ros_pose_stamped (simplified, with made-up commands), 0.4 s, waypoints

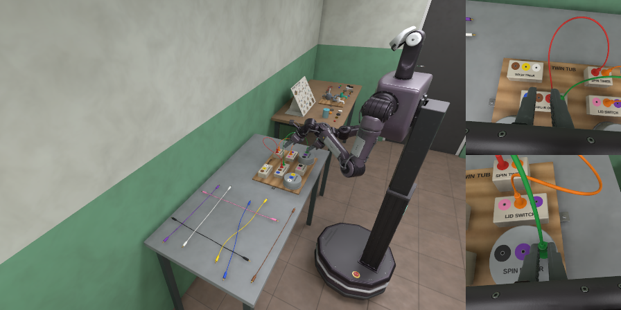R 493 -72 91, 61 13 -78, 21 -98 0, 11. L 525 189 243, 60 13 -79, 20 -98 0, 19. Base. Camera -174 1402 1095, 58 -60 -56, -74 -67 -4
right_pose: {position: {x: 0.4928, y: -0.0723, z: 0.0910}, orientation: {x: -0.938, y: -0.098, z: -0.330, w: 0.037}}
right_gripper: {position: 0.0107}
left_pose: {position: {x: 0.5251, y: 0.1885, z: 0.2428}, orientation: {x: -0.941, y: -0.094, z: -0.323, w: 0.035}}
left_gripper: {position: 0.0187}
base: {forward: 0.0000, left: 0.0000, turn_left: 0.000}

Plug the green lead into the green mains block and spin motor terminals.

right_pose: {position: {x: 0.4918, y: -0.0722, z: 0.0822}, orientation: {x: -0.939, y: -0.099, z: -0.327, w: 0.036}}
right_gripper: {position: 0.0058}
left_pose: {position: {x: 0.5254, y: 0.1886, z: 0.2426}, orientation: {x: -0.941, y: -0.094, z: -0.323, w: 0.035}}
base: {forward: 0.0000, left: 0.0002, turn_left: 0.000}
